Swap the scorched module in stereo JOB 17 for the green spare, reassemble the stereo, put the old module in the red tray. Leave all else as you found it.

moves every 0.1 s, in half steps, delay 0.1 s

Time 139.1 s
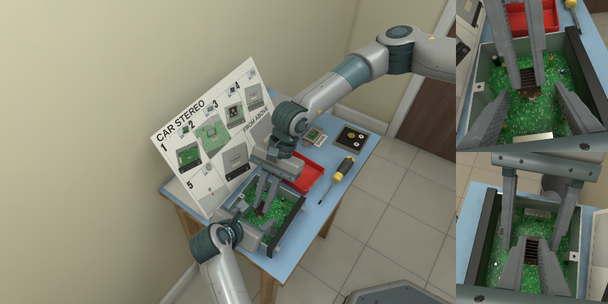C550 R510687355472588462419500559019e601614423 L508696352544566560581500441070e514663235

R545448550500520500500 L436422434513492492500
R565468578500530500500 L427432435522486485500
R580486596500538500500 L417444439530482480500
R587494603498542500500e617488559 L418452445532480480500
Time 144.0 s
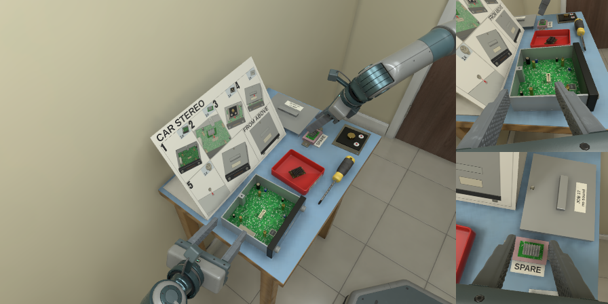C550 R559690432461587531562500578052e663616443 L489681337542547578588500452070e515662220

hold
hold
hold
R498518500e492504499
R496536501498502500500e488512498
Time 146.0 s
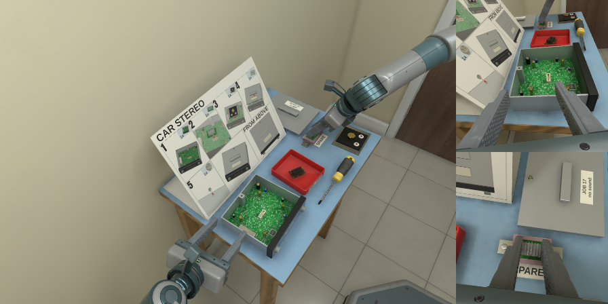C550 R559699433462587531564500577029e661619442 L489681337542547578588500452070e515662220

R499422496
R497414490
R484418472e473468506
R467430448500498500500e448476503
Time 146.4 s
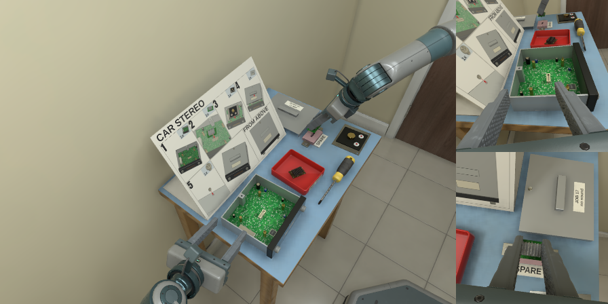C550 R558687431462587531564500577029e661615443 L489681337542547578588500452070e515662220

R446450419e413494496
R434472398e389508489
R426488385502498500500
R421494382502496500500
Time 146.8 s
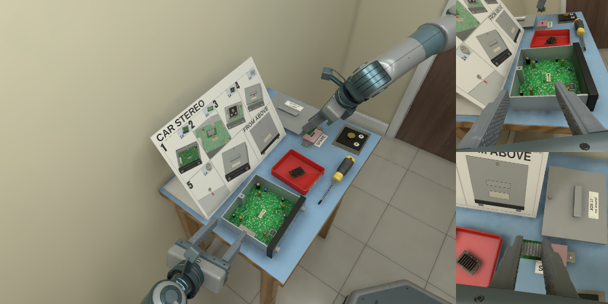C550 R547681415462587531563500578029e646614442 L489681337542547578588500452070e515662220

R421496380
R423496377e365524456
R423498377500498502500e368522449
R423498377500496502500e369518441
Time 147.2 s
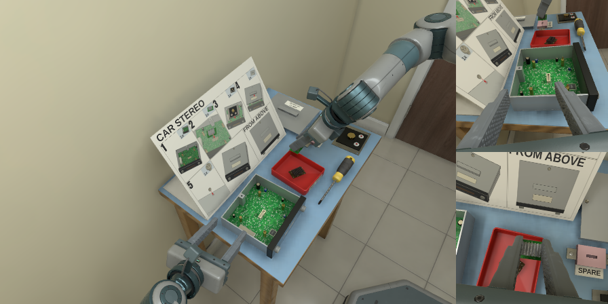C550 R536680399461587531562500579029e625618435 L489681337542547578588500452070e515662220

R423498379
R423498379
R423498379498496500500
R423498379
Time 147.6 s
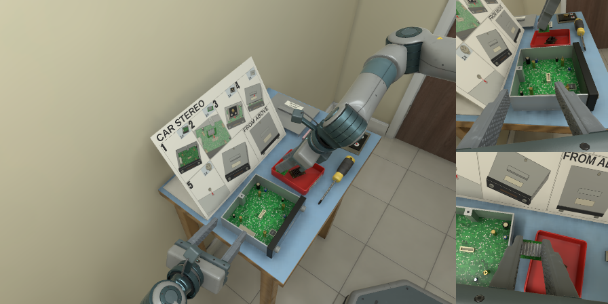C550 R524681379461587530560500580029e605621424 L489681337542547578588500452070e515662220

R423500379e389510408
R426504385500498502500
R441526409500498502500
R461550437
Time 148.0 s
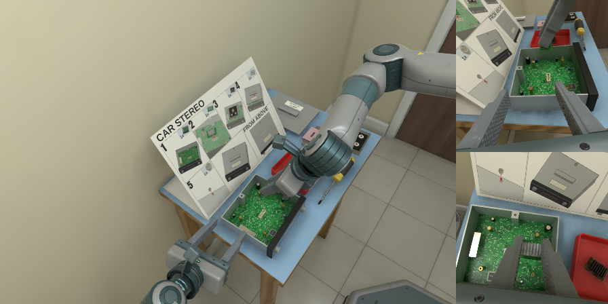C550 R512682361460587530559500580029e589623410 L489681337542547578588500452070e515662220

R481570466
R494574485
R499554494
R502530498
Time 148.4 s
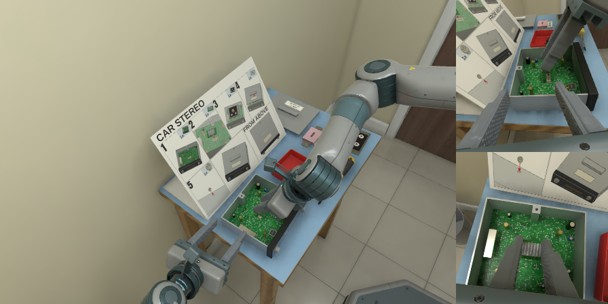C550 R509693357460587529559500581029e588630405 L489681337542547578588500452070e515662220

hold
hold
hold
hold
hold
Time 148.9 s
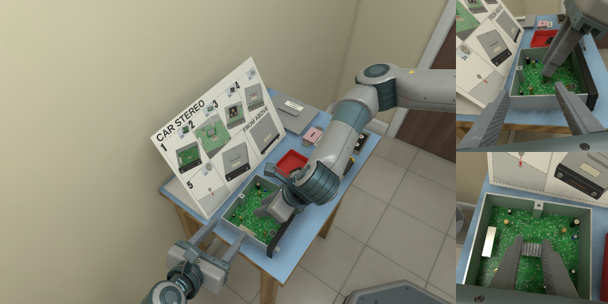C550 R509694357460587529559500581029e588631405 L489681337542547578588500452070e515662220

hold
R502498502
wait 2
R505504503
R505510505
R505516505
R503518504
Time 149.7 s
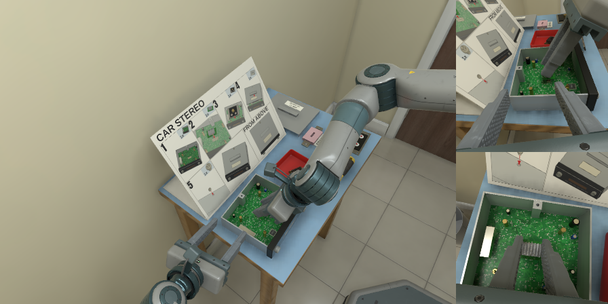C550 R509696358460587529559500581029e589632405 L489681337542547578588500452070e515662220

R502520502
R502520502
R502522502
R502528502
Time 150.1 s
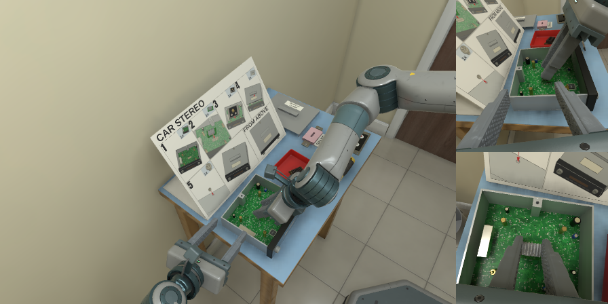C550 R509697358459586529559500581029e589633405 L489681336542547578588500452070e515661220

R502528502500500498500
hold
hold
hold
R505512503
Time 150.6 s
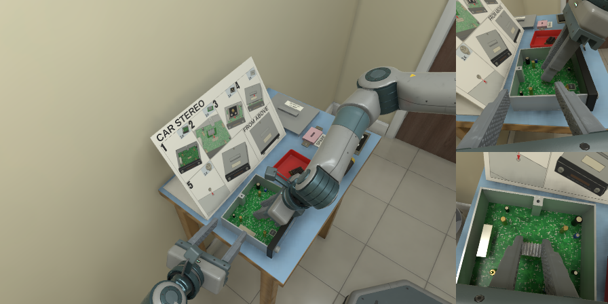C550 R509698358459586530559500581029e589634404 L489681337542547578588500452070e515662220

R505506503
R505500503
R505494503
R504492501
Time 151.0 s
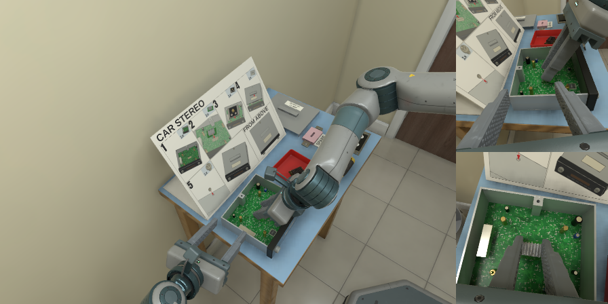C550 R509698358460587529559500581029e589634405 L489681337542547578588500452070e515662220

hold
hold
R502492502
hold
hold
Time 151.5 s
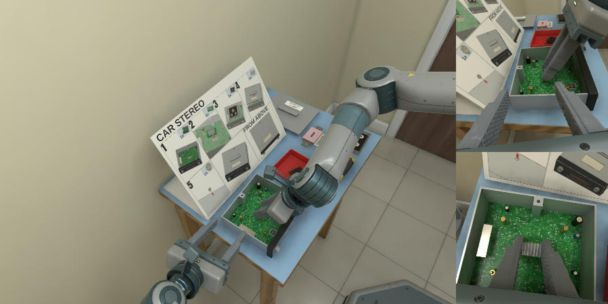C550 R509698358460587529559500581029e589633405 L489681337542547578588500452070e515662220

hold
R502494500500500500517
hold
R504496499
hold
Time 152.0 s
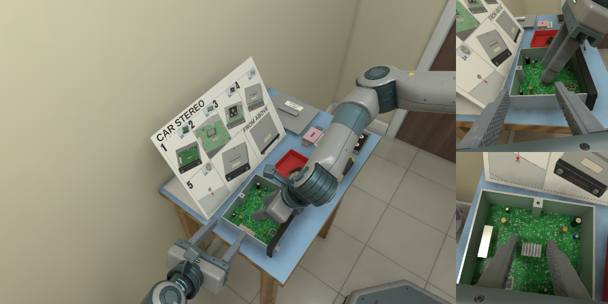C550 R509697358460587529559500581046e589633405 L489681337542547578588500452070e515662220

R504492499e494490501
R504462499
R506428503
R514406510500500500503
R530408524500502500507
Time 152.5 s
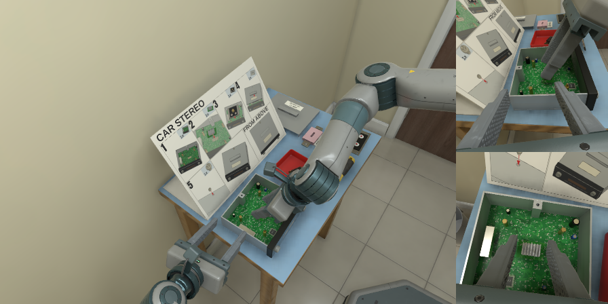C550 R510691358460587529559500581046e588628407 L489681337542547578588500452070e515662220

R557432545
R582460567500500500513
R600482583e592486582
R607494590500500500505e604486585
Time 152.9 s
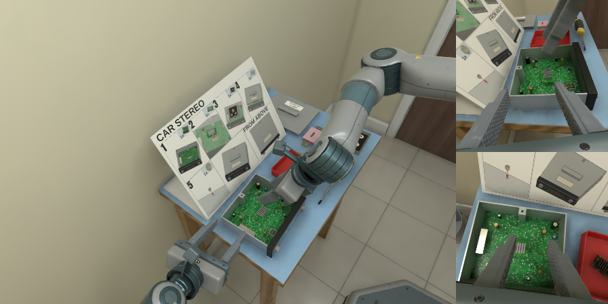C550 R518681365460587529559500581059e596624417 L489681337542547578588500452070e515662220

R609498590
R611498590500500498505
R611498590
R611498592500500498505
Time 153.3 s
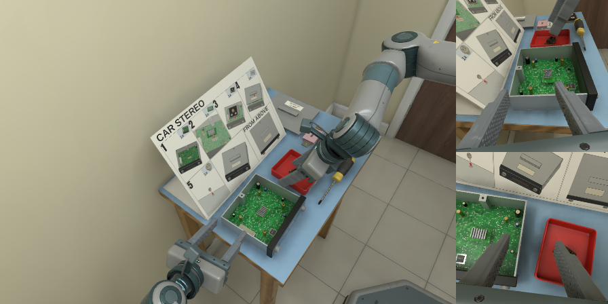C550 R535681380460587529559500581069e615622430 L489681337542547578588500452070e515662220

R611500592e639480560
R611500592500500498506e645476553
R611500590e650472546
R609498590500500500505e654472535
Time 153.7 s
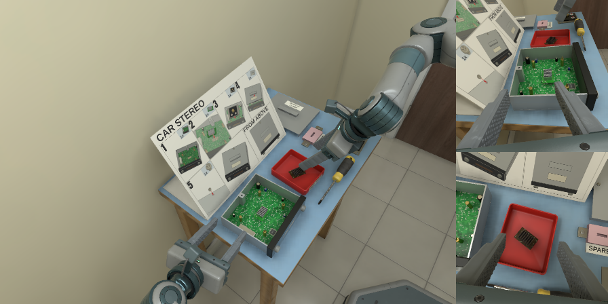C550 R551681394460587529559500581080e638618439 L489681337542547578588500452070e515662220

R609498590e661468528
R609498590500500500505e662462518
R611498590
R611498590500500498505
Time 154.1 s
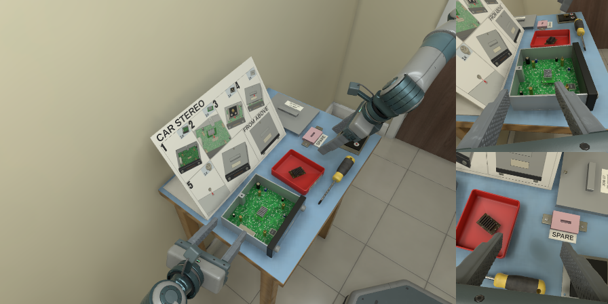C550 R568681409460587528559500581090e664613443 L489681337542547578588500452070e515662220

R609502588
R602508583500500500503
R586526569
R564546552
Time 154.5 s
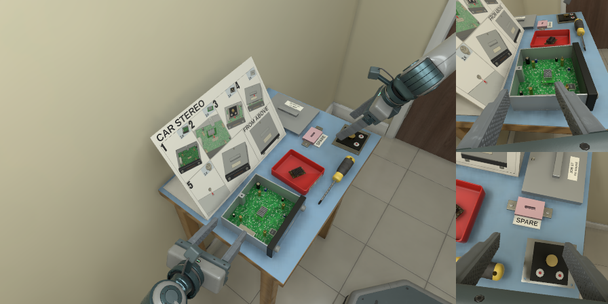C550 R585682423461587528559500581098e688607441 L489681337542547578588500452070e515662220

R539564531
R518566514
R508548503
Re488504502
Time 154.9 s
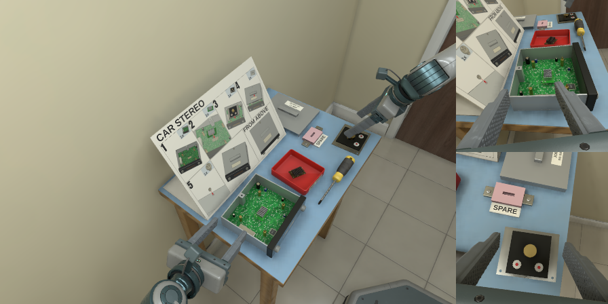C550 R591691428460587528559500581098e693609440 L489681337542547578588500453070e515662220

R502508498
hold
hold
hold
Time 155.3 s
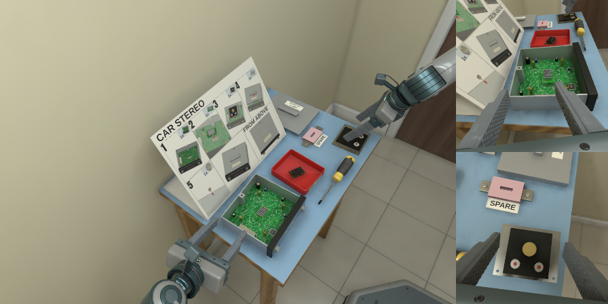C550 R591693428460587528559500581098e693609440 L489681337542547578588500452070e515662220

R500520498500500498500
R499542496
R499554496
R499548496
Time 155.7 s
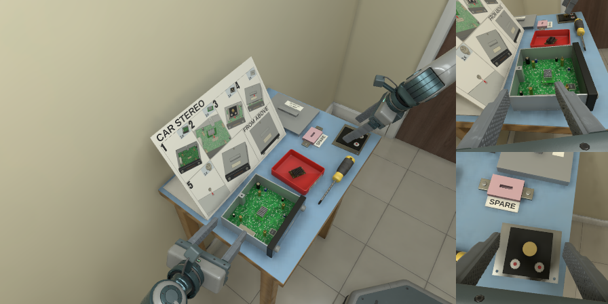C550 R591697428461588528559500581098e691611440 L489681337542547578588500452070e515662220

R501530496
R502516498502502500500
hold
hold
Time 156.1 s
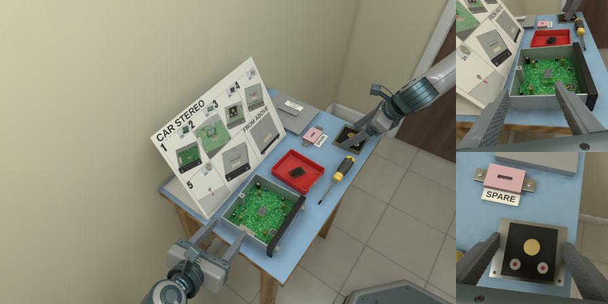C550 R591702428461588529559500581098e690613440 L489681337542547578588500452070e515662220

hold
R502498498500500500460
R502498498500500500460
R502498498500500500460
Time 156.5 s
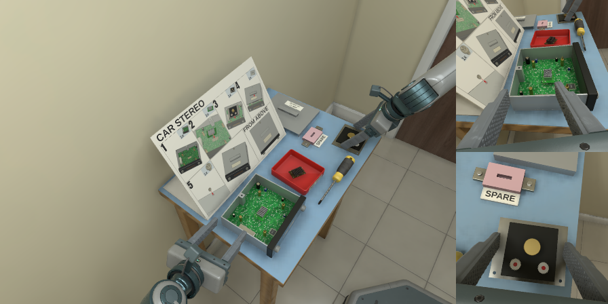C550 R591703428462588529559499581080e690613440 L489681337542547578588500452070e515662220

R502498498500500500490
R502498498500500500490
R502498498500500500490
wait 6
R500498498
R499498496
hold
hold
hold
hold
R500462498
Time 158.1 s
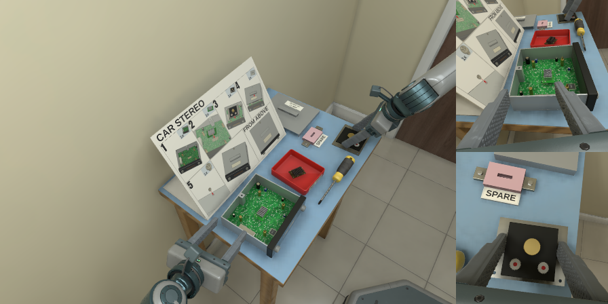C550 R591703428462588529559499580079e689613440 L489681337542547578588500452070e515662220

R500428498
R493396493
R483390482
R456408460e450484517
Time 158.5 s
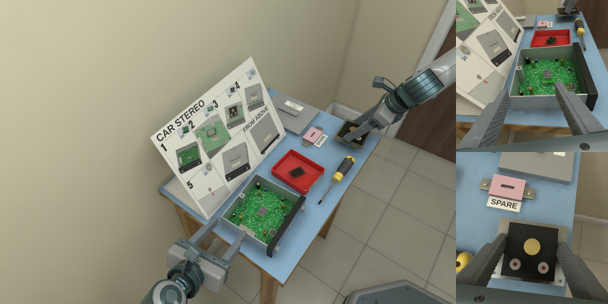C550 R590690427462588529559499580079e691609440 L489681337542547578588500452070e515662220

R429434437e400506522
R404462418e358522524
R392480408
R386490403
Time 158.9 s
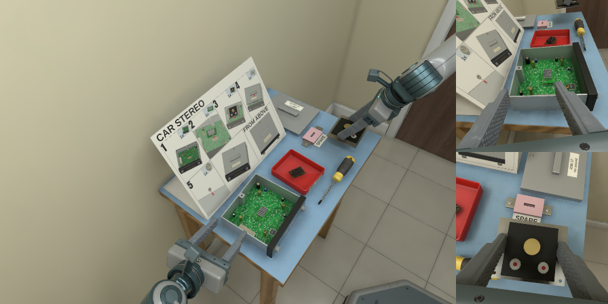C550 R577682416462588529559499580079e673611443 L489681337542547578588500453070e515662220

R385494401
R385496401e322538480
R385496399500498502500e326532469
R385496399e331528459
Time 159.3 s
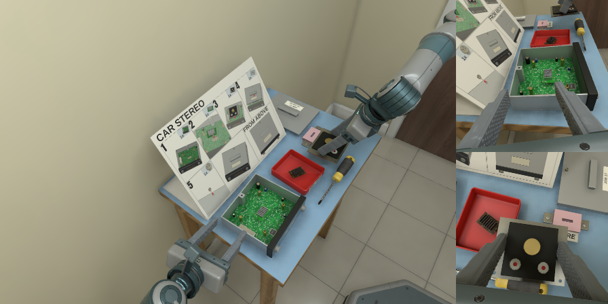C550 R559682401462588529559499580079e645618441 L489681337542547578588500452070e515662220

R385496399e338528450
R385496401e344526441
R387496400e349520432
R387496400e356514425
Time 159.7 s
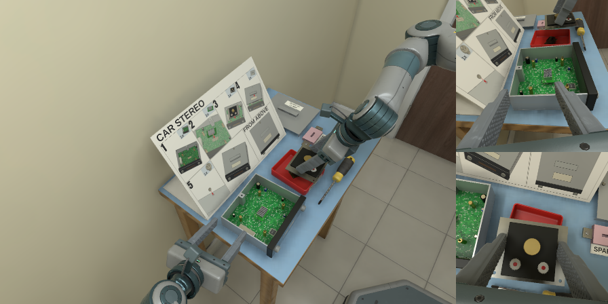C550 R541682385462588529559499581079e619622432 L489681337542547578588500452070e515662220

R387496400e364512418
R387496400e371510413
R388498402e378508408
R392504406e390508406
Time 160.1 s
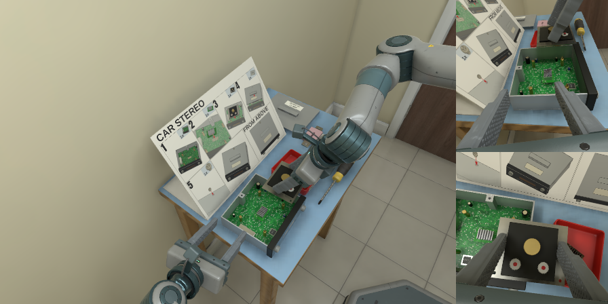C550 R523682369462588529559499581079e598623418 L489681337542547578588500452070e515662220

R401514413e407512410
R429536437e438524428
R461554463e469534452
R484550486e493530477
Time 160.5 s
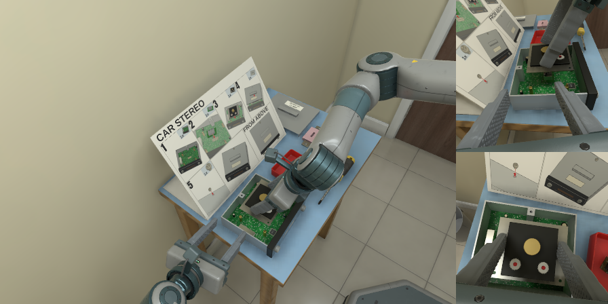C550 R509687358462588529559499581079e586626406 L489681337542547578588500452070e515662220

hold
hold
hold
hold
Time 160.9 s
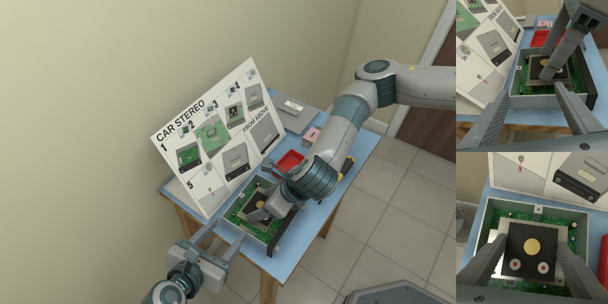C550 R509691357461588529559499581079e587628405 L489681337542547578588500452070e515661220

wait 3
R504496501
hold
R504496501
hold
hold
R505502503500502500500
R505506507
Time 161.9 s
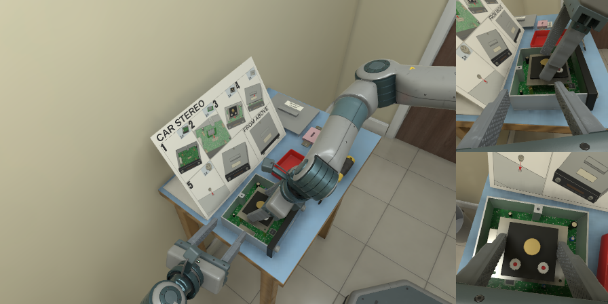C550 R509691357461588529559499581079e587628405 L489681337542547578588500452070e515661220

R505512507500502498500
R505514505
R504516501
R504516499
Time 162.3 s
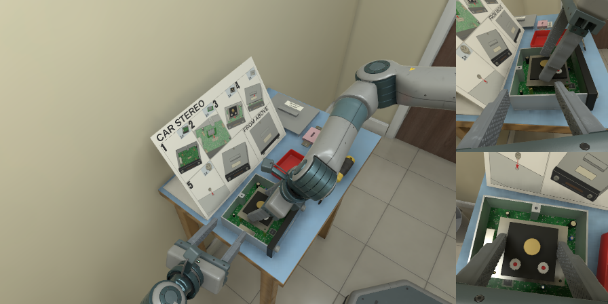C550 R509693358462588529559499580079e588629405 L489681337542547578588500452070e515661220

R504512499
R502506502
hold
hold
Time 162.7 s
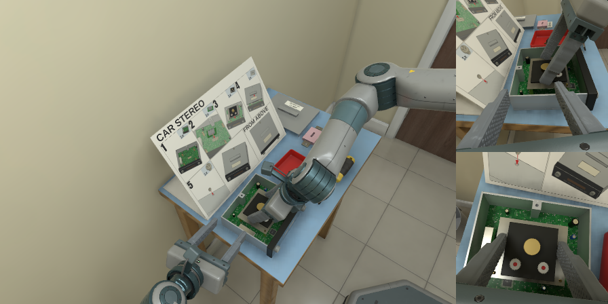C550 R509695358462588529559499580079e588630405 L489681337542547578588500452070e515661220

R502502502500500500515
hold
hold
hold
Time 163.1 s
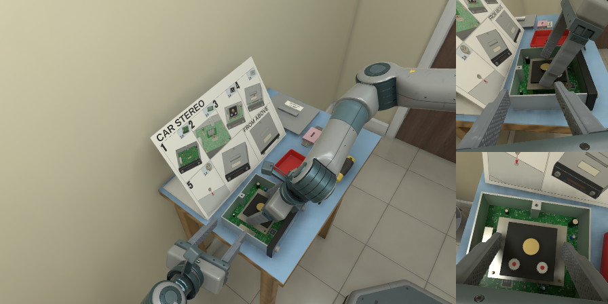C550 R509695358462588529559500580094e588631405 L489681337542547578588500452070e515661220

R502496500
R502468500
R505436503
R513416520500492500500
R526418543500482500500
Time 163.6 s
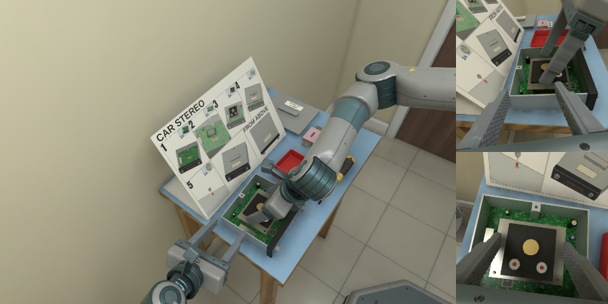C550 R509690358462588529559499581094e588627407 L489681337542547578588500452070e515661220

R540442573500470500500
R552466598500458502500e610458608
R562486613498452502500e637462614
R567494618498448502500
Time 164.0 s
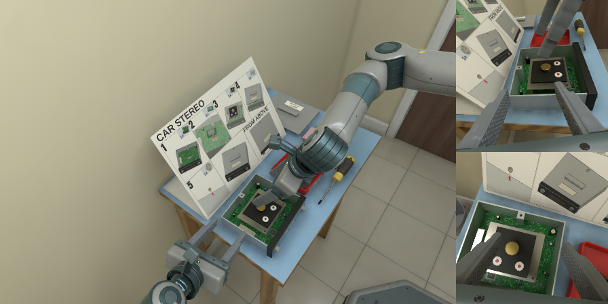C550 R515681370457588522545499589094e602620422 L489681337542547578588500452070e515662220

R569496618498448502500
R569496618500446502500
R569498620500446502500
R569498620500446502500e651458556
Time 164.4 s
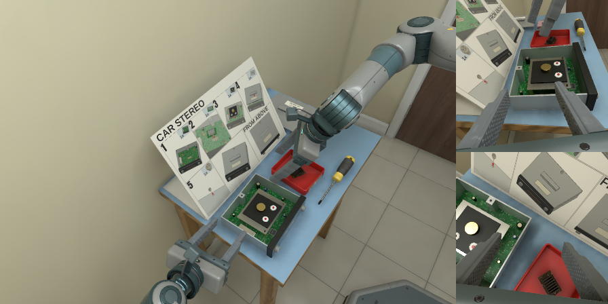C550 R525681389452587508518500598094e627615437 L489681337542547578588500452070e515662220

R569498620498448502500
R569496620498448502500
R569496620498448502500
R567496622500446502500
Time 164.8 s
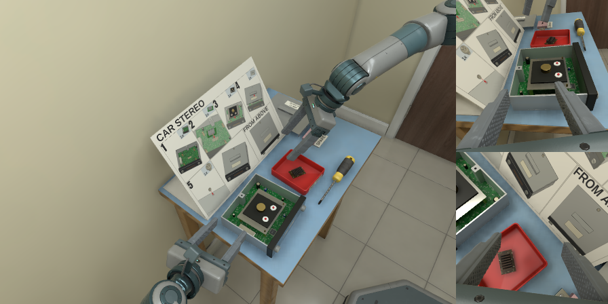C550 R535681408451587494489501599094e649609443 L489681337542547578588500452070e515662220

R563496623501446504500
R556496626501444504500
R544496627500444502500
R530498629500442502503
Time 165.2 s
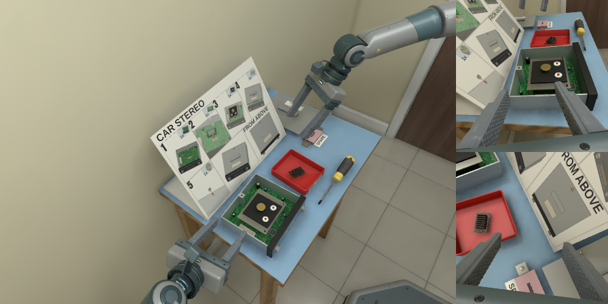C550 R545681428454587480461501592094e660607444 L489681337542547578588500453070e515662220

R507496626500444502500
R488496621501446504500
R474504606501452504500
R470514593500458502500
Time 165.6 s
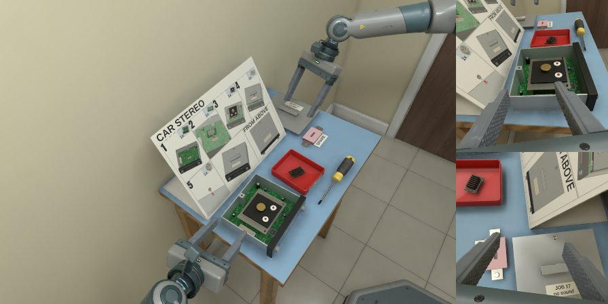C550 R546681448462586467435501576097e649610443 L489681337542547578588500453070e515662220

R475532570500466502500
R484550543
R493558519
R499542504
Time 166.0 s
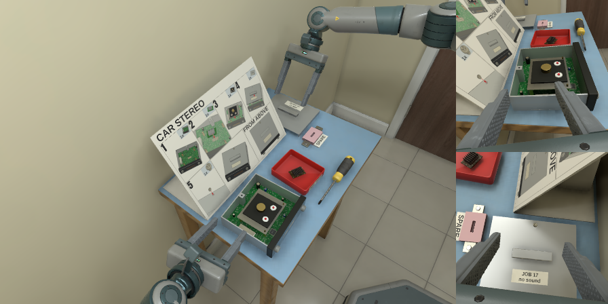C550 R542687459467585459423501564097e633614439 L489681337542547578588500452070e515662220

hold
hold
hold
hold
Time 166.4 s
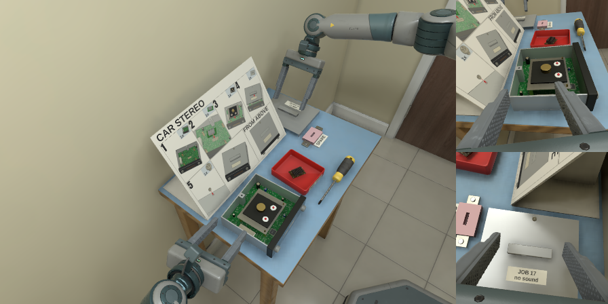C550 R541691460467585460423500564097e632616438 L489681337542547578588500452070e515662220

hold
hold
R501498496
R499498494
hold
